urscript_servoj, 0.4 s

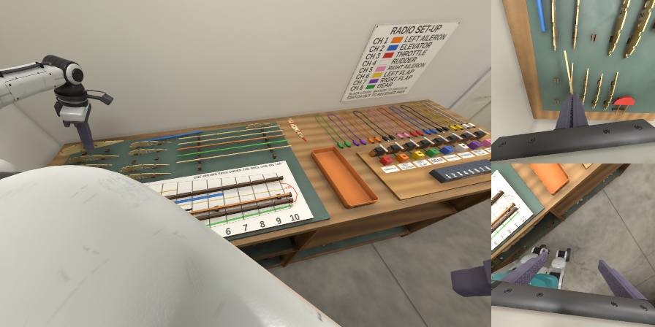R joints 131 60 -97 129 -56 99 -109, 297 -225 268, 0 0 -100, 0 -100 0, 128. L joints 73 100 -83 66 78 -91 -63, 182 780 91, -29 19 -94, -52 -86 -1, 3. Torso joints 396. Base. Head 34 49. Camera 135 44 502, 55 37 -75, 56 -83 0
servoj([2.2811, 1.0392, -1.7012, 2.2525, -0.9844, 1.7193, -1.9071]) # right
rq_move(0) # right
servoj([1.2801, 1.7377, -1.4525, 1.1596, 1.3567, -1.5826, -1.1024]) # left
rq_move(250) # left
set_torso([0.396])
set_base([0.000, 0.000, 0.0000])
set_head([0.5979, 0.8492])

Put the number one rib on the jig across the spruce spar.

servoj([2.2807, 1.0401, -1.7013, 2.2539, -0.9856, 1.7181, -1.9071]) # right
servoj([1.3171, 1.8331, -1.4924, 1.4376, 1.4469, -1.6976, -0.6419]) # left
rq_move(255) # left
set_base([0.000, 0.000, -0.0002])
